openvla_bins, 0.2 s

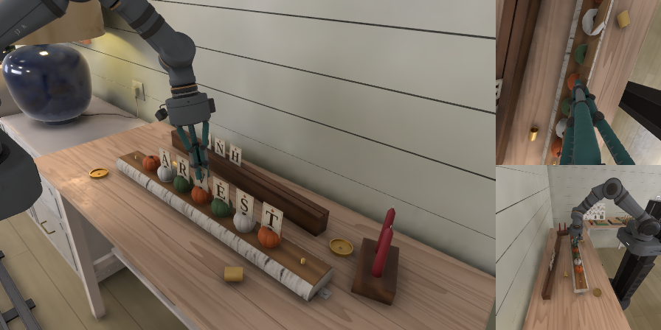R -118 21 860, 15 94 32, 27 27 -92, 7. Base. Camera 570, 3 -87 -49

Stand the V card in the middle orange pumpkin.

128 132 130 128 128 128 44 128 128 128
